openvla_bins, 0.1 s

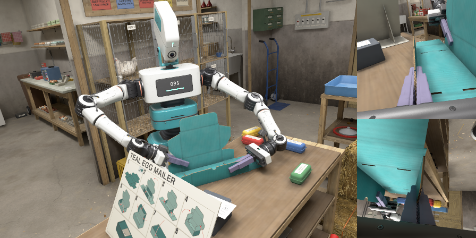R 34 209 1218, 85 34 39, -30 -30 91, 2. L 230 219 1134, -89 43 -16, -30 -30 90, 3. Base. Camera 671, -10 -93 -34

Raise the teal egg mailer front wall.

128 128 128 128 128 128 0 128 128 128 128 128 128 39 128 128 128
